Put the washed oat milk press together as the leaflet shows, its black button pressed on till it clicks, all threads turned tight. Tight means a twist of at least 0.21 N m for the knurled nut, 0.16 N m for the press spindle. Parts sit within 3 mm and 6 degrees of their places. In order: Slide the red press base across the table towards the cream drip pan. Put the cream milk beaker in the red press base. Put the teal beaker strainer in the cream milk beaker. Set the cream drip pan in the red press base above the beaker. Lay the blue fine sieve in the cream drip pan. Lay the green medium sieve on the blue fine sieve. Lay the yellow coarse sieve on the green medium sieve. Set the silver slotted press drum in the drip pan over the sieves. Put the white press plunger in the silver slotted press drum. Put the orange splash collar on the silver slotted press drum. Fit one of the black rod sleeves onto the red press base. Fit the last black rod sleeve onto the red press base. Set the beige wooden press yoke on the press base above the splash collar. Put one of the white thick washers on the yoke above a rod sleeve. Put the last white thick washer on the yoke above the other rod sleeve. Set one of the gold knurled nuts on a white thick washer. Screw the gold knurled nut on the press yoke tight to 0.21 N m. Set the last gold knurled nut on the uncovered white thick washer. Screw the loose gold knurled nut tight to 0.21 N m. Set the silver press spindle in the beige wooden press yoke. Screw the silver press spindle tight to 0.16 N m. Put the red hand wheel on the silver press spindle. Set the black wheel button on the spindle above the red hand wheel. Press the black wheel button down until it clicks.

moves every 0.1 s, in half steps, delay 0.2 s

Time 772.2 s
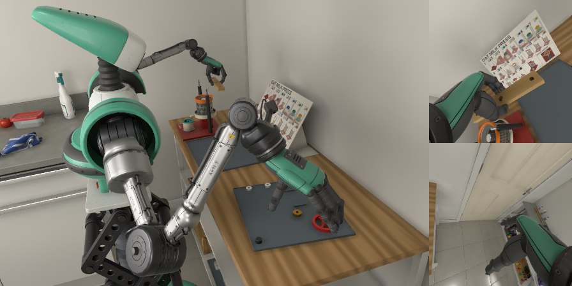C526 R538603383500600500591500459096t515488623i521606624m504606625r487607622l472604602e465622384 L496625671500600499403500478026t515474624i524432625m506432625r490458556l478459551e402590624

L474492545502498499500
L486496522
hold
hold
hold
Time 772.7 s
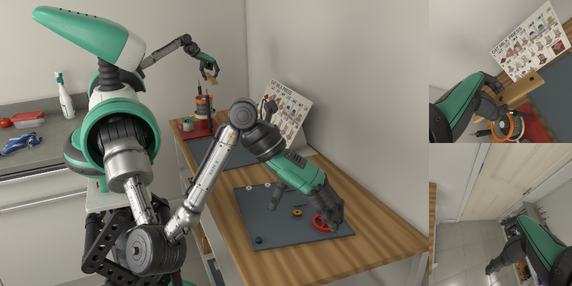C526 R538603383500600500591500459096t515488623i521606624m504606625r487607622l472604602e465622384 L489622684500600500403500475026t515474624i524432625m506432625r490458556l478459551e406592624

hold
B500508500
B501520501
B502534502
B502543503
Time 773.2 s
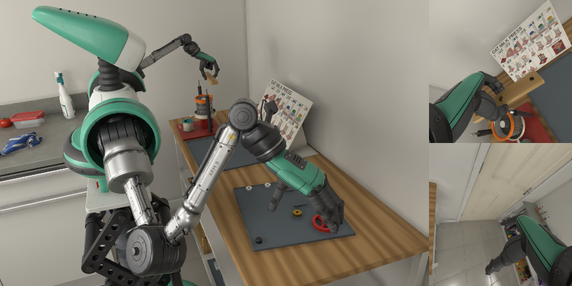C526 R538604384500600500591500459096t515488623i521606624m504606625r487607622l472604602e465622385 L489621685500600501403500475026t515474624i524432625m506432625r490458556l478459551e406592625

B502547503
B502544502
B502536502
L503490488500500500500 B501523501
hold
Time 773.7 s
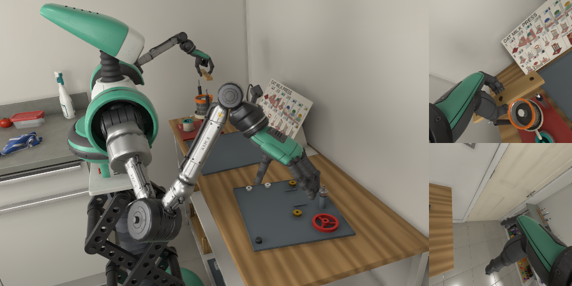C526 R533602409500600499591500460096t515488623i521606624m504606625r487607622l472604602e461622405 L481623709500600500403500474026t515474624i524432625m506432625r490458556l478459551e400592645

hold
hold
hold
hold
hold
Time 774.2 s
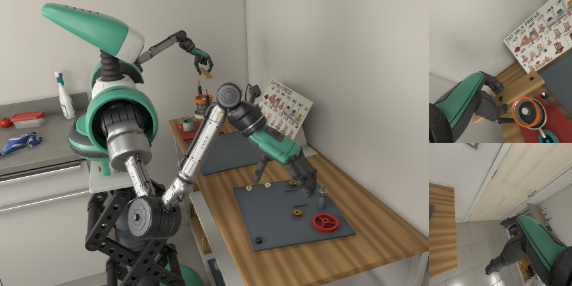C526 R533604410500600500591500460096t515488623i521606624m504606625r487607622l472604602e460622411 L481621710500600500403500474026t515474624i524432625m506432625r490458556l478459551e399592650

hold
hold
hold
hold
hold
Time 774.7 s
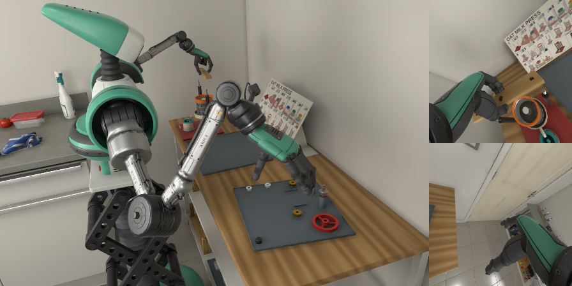C526 R533603411500600500592500460096t515488623i521606624m504606625r487607622l472604602e460622411 L481622712500600500403500474026t515474624i524432625m506432625r490458556l478459551e399592650

R499496503 L499498503
Re501498493 Le503508501
Re500498487 Le505518502
Re501500484 Le508528503
Re501496482 Lt503475492m499513494r500499499l500499500e510532502
